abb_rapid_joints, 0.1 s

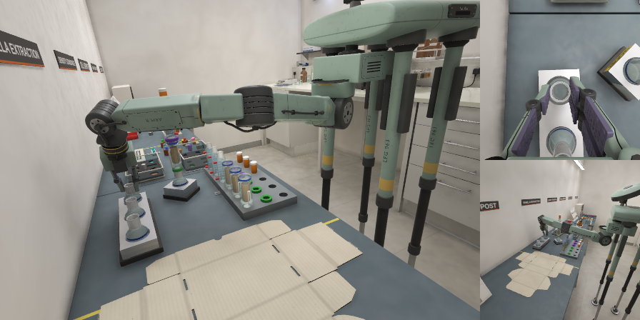R joints -23 103 101 52 51 79 65, 898 -134 883, -1 -40 -91, -100 0 0, 28. Torso joints 608. Base. Camera 831 650 1200, -34 -87 -36, -91 40 -8
MoveAbsJ [-22.6,103.0,101.2,51.8,51.4,78.9,64.6], vmax, fine, tool0;
g_MoveTo 28.4;
Set_torso [608.3];
Set_base [0.0,0.0,0.0];

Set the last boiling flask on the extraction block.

MoveAbsJ [-22.6,102.7,101.3,51.9,51.5,78.6,64.6], vmax, fine, tool0;
g_MoveTo 25.1;
